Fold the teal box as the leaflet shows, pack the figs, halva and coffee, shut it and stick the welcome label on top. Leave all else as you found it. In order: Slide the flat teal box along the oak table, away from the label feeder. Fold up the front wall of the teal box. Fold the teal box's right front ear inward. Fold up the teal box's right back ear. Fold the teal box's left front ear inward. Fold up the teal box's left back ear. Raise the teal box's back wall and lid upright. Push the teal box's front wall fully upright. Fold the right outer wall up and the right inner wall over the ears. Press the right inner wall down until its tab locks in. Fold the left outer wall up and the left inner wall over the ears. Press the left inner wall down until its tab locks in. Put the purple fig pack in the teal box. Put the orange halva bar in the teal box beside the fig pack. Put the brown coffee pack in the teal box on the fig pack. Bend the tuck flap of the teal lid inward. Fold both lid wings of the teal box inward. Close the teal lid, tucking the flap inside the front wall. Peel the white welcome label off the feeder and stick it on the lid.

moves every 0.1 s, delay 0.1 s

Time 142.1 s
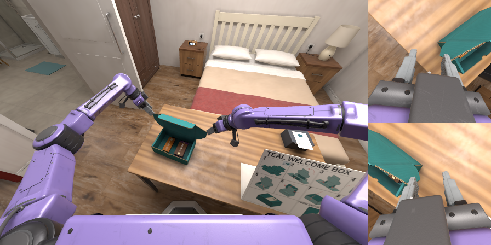C552 R539637340467590530590520538050e615546279 L452637377544590499538480410050e403586297 E500552

R482505474e494495504 L495506468
R476506475500500500500e488494510 L500507466
R474506480501498499500 L506507467500502499500
R478504493504487496500 L512504479505513499500e491507490
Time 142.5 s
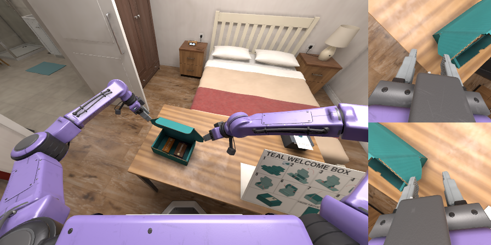C552 R534639332468590530590520538050e613545280 L450638367544590499538481410050e393587290 E500552

R484500505507475493500 L516500492510525499500e503508501
R488497512510466491500 L519497500514534500500e512508510
R488496515511463490500 L520496502515538500500e514506511
R485494515512463489500 L522495501517538499500e512505509
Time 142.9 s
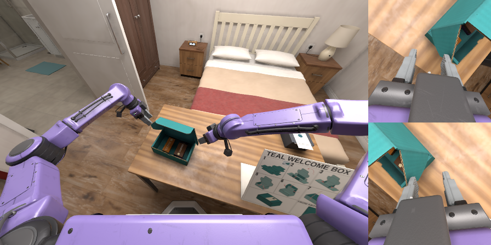C552 R527639331467590529580510560050e608543284 L454639361544590497515490402050e392589288 E500552

R482493515513463489500 L523493499518538498500e511505508
R480493514514463489500 L524493497518537498500e510507506
R480493514515463489500 L524493496518537498500
R480492513515463489500 L525493495518537498500
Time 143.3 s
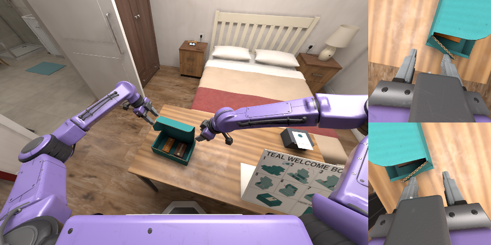C552 R521637336466590527545490589050e604544288 L462636361544590496470510405050e396591291 E500552

R480493511514464489500e487504511 L523493494518536498500
R481499501515469489500e485502510 L515499488519531498500
R483506491515475489500e484496508 L506506481519525497500
R484515480514484491500e481495509 L497515474516516497500
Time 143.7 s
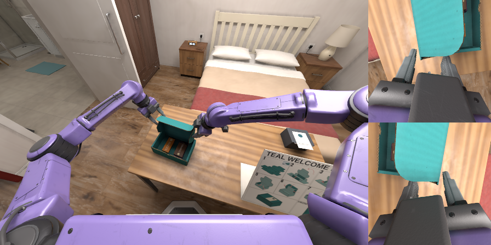C552 R515635340467590528501471596050e599545292 L469634359544590497434530431050e397593292 E500552

R486521475512492493500e479500511 L492521472513508497500
R488527474512498493500e478507515 L490528473512502496500
R492531476513502493497 L490532477513498495500
R496534480513504494508 L490534483514496495497e476511461
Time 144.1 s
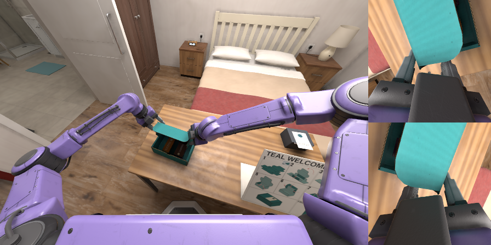C552 R510641333472588538484457589051e592544296 L468641350547588507426543448051e389597282 E500552

R500534484511504495500 L489532489513496496500e482510466
R501524491508503497500 L492523495508497497500
hold
hold
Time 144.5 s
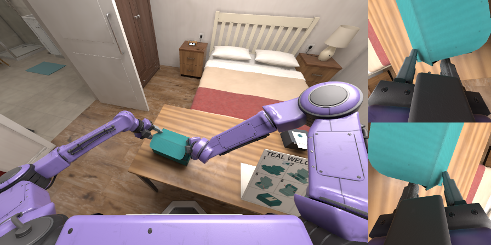C552 R509652327479583552484445582049e585552302 L464652345551583522431555453048e382601270 E500552

R501502500
hold
L500500500500500500503
hold
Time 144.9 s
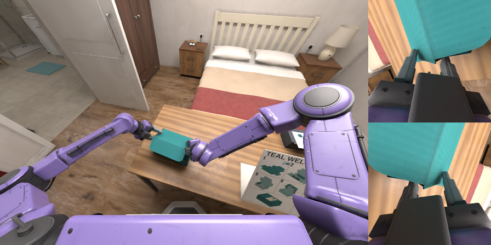C552 R509653326480583553484444581049e584553302 L464653345551583523431555453048e381601269 E500552

hold
hold
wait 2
L501501499
hold
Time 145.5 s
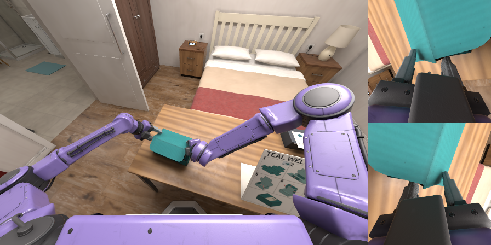C552 R509653326480583553484444582049e584553302 L463653345551583523431555453051e381601269 E500552

hold
hold
R505479491496505500511
R508460483492511499500
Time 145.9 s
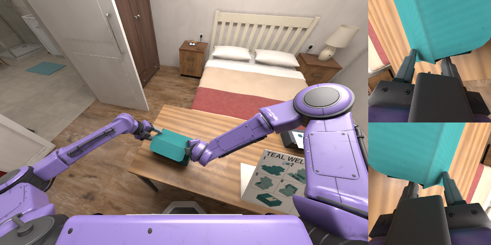C552 R509653326480583552485445582049e584553302 L464653345551583523431555453051e381601269 E500552

R497448481487519498500
R481453483482525497500e473460488
R462469489479529497500e453477499
R450486495477530498500e442495507
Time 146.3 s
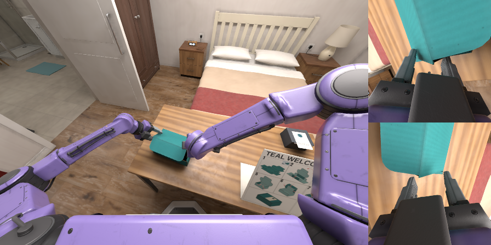C552 R507637321493591542504459591060e581539298 L464652345551583523431556453051e381601269 E500552

R444501500478529498500e437511512
R444511504481525498500e439522512 L499500503499499500500
R453521508487516499500e450530511 L495494516494495501500
R464528511494508500500e462530509 L491488532487490502500
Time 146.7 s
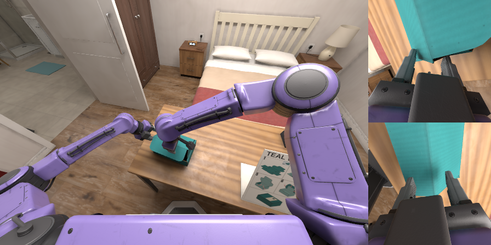C552 R489637321506598518534481592060e561541301 L464652345551583522432555452051e381601269 E500552

R480523510 L497489545480484503500
R492514506 L509495550475480503500
L518500550472477504500e557495559
L523502548471477505500e567491557
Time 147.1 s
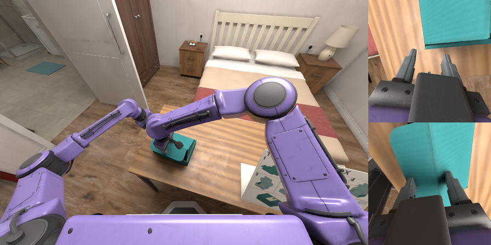C552 R481644323507599514538484591060e550549303 L464650360546588510442538428051e390601282 E500552

L534507537474480506500e573490550
L546513523477484506500e577490541
L557519506483490507500e572494528
R501500500 L562523493487495507500e566498517
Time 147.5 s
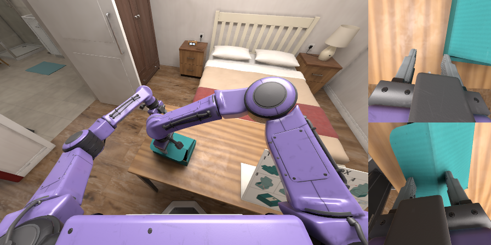C552 R481644323506599514538484591060e550549303 L476653372540591491459509409051e415597300 E500552

L561525485491499507500e559501508
R501501501501500500500 L554525480493500506500e550505503
R503507506508500497500 L534522477495500504500
R505515512513500494500 L514518476
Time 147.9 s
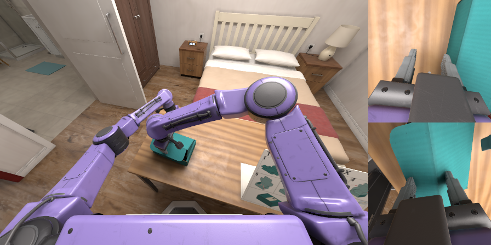C552 R481644324506599515538483591060e550549303 L496661367533593481461495408051e437597305 E500552

R507518518508500496500 L500511482
R507519522498500501500 L497505490
R506519516493500503500
R505521507493500503500
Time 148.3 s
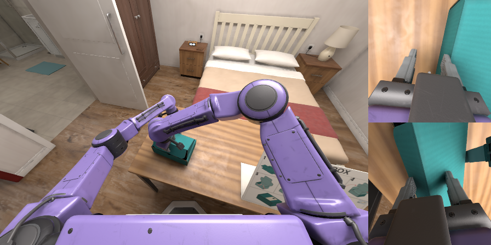C552 R484650330509597521537477590060e548550303 L498665362532593480462494408050e436600304 E500552

R500520495491500504500e508521507
R497519489486500506497e513527509
R496520490480500508500e519534510
R497520492477500509500e519538509
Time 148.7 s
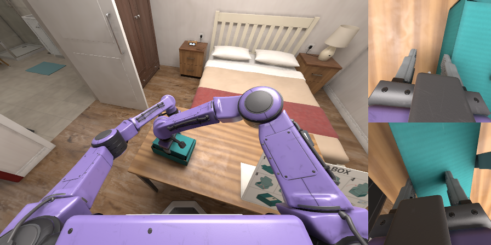C552 R483656328504599510538489592059e551557306 L498665361532593480461493408051e435600304 E500552

R499516495482500508500
hold
hold
hold
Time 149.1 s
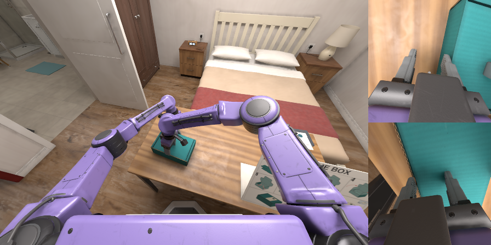C552 R483660327497600492538508592058e555566307 L497665361532593480461493408051e434601303 E500552

hold
hold
R512480495496502502472 L497477507
R525458493494504506500 L491455510501499501500
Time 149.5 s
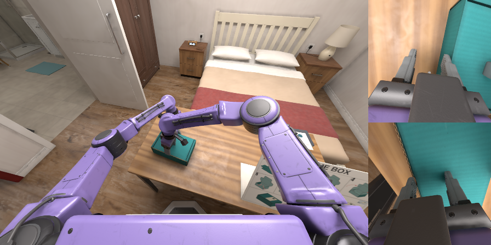C552 R483660327496600492538509592057e556567308 L497665361532592479461493408051e434601303 E500552

R537444495489510514500e571477494 L480442502502496502500e467478503
R544444497484515521500e588492488 L470444487502494504500e448482495
R547448501480518526500e594507479 L461448477503492505500e438483488
R547449504479519528500e591514470 L457450473503491505500
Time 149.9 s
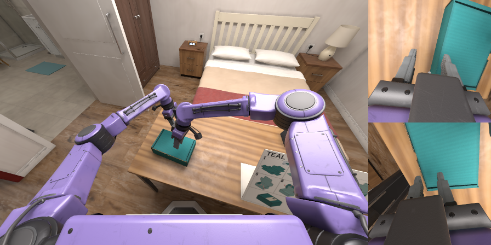C552 R495642325478595480546528584030e576560306 L490646361530594484466494406051e425594304 E500552

R547449506479520528500e581518464 L455452471502491505500
R548448506479520528500 L455451471502491505500
R549447507479520529500 L456451470502491505500
R549447507479520529500 L456451471502492505500e457472474
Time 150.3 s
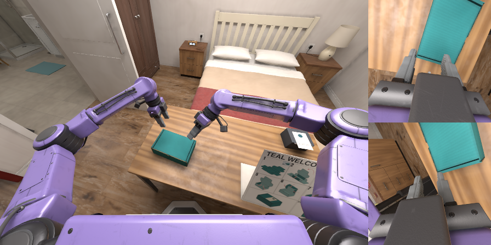C552 R512625327442575469548562561030e605565294 L475629351526596491478497403051e404586298 E500552

R550446508479520529500 L456452471502492505500e461473472
R550446510479520529500 L455452471502492505500e464474470
R551445511479520529500 L455451471503491505500e468476468
R552444511479520529500 L455451471503491505500
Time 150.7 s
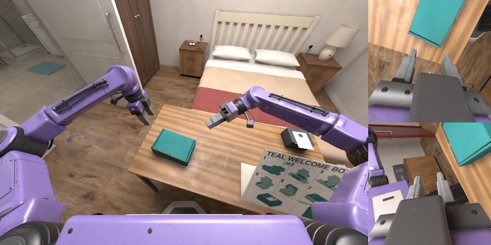C552 R529606330414543472534589532030e622570278 L459611342521598497488500401051e389576288 E500552

R554444511479520529500 L456451471503491506500
R552447512480519528500 L458454473502492505500
R537463509486513520500 L471468481501494504500
R519481505
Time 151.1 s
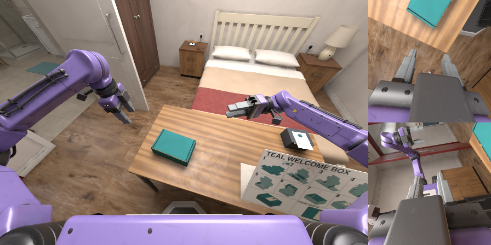C552 R547588334401507488506600504030e630573264 L444595332515599504498504400051e379568276 E500552

L495497498
hold
R500500501500500501500
hold
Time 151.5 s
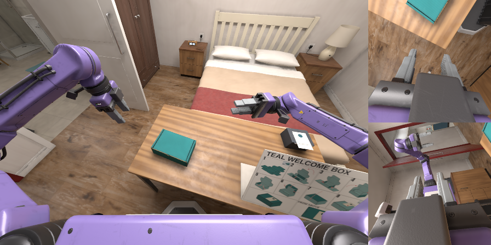C552 R550586335400501491501600500030e631574260 L442593331514599504500504400051e378566272 E500552

hold
hold
hold
hold
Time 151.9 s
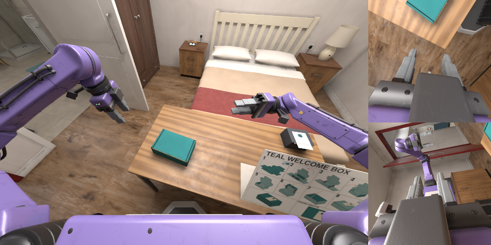C552 R550586335400500491500600500030e631574261 L442593331514599504500504400051e378566273 E500552

hold
L500499500
hold
hold
hold
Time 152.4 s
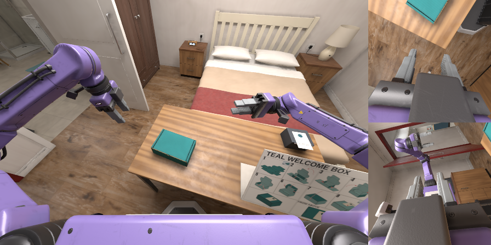C552 R550586335400500491500600500030e631574261 L442593331514599504500504400051e378566273 E500552

hold
B500500497
B500500492
L500500500 B500500485
L500500500 B500500479
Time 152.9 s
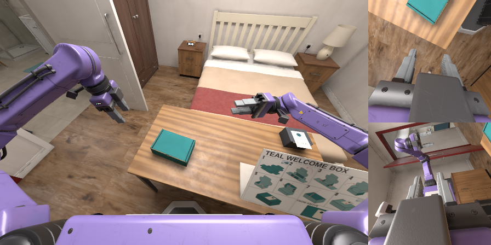C552 R550586335400500491500600500030e631574261 L442593331514599504500504400051e378566272 E500552

R502500500 L501500500 B500500473
B500500467
B500500462
B500500457
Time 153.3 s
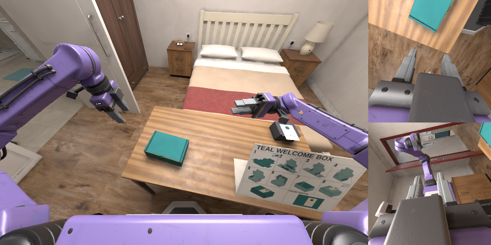C552 R550586335400500491500600500030e631574263 L442593331514599504500504400051e377566271 E500552

B500500452
B500500447
R501499499 L501500500 B500500442
B500500438
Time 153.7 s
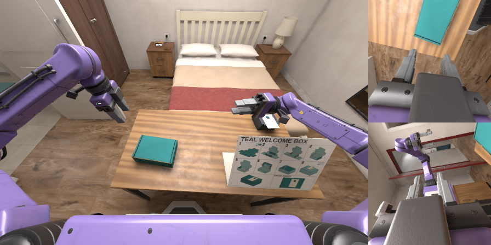C552 R550586335400500491500600500030e631574263 L442593331514599504500504400051e377566270 E500552

B500500434
B500500430
B500500426
L500499500500501500500 B500500423
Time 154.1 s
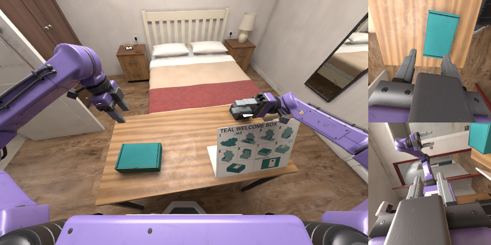C552 R550585335400500491500600500030e630574264 L442593331514599504500504400051e376566270 E500552

B500500421
B500500419
L501500500 B500500417
B500500416
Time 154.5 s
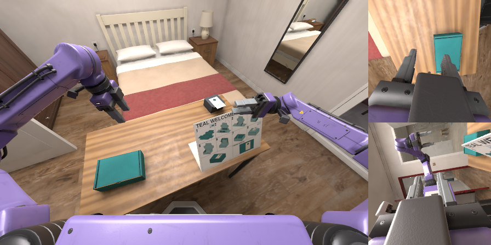C552 R550585335400500491500600500030e630574264 L442593331514599503499503400051e376566269 E500552

B500500415
B500500414
R500500499 B500500413
B500500414
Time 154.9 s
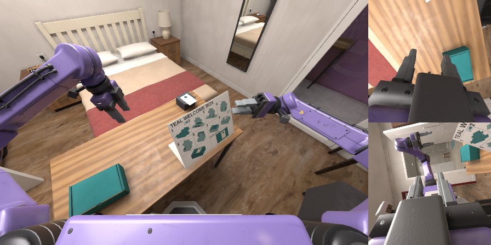C552 R550585335400500491500600500030e630574264 L442593331514599503499503400051e376566269 E500552

B500500415
B500500416
R500500500 B500500417
B500500419
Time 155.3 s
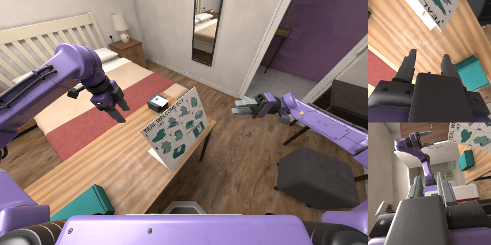C552 R550586334400500491500600500030e630574264 L442593331514599503499503400051e376566270 E500552

B500500422
B500500425
B500500428
L499500499 B500500431
